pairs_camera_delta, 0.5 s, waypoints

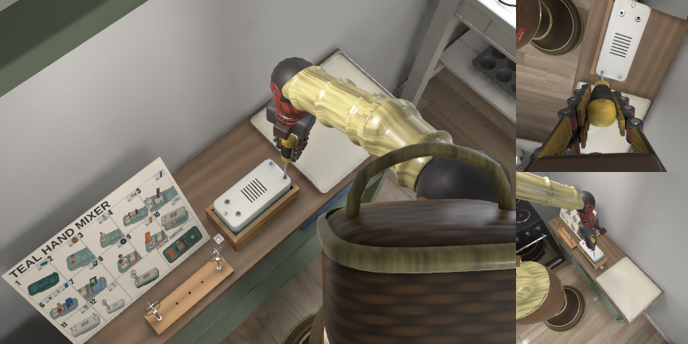R 69 -58 1264, 2 38 93, -86 -46 20, 30. Base. Camera 1439, -1 -41 -91

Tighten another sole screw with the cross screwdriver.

position x=+1 y=+5 z=+9 rotation rx=-0.3 ry=+14.7 rz=+34.2 grip=-9 | base forward=+0 left=+0 turn_left=+0.0
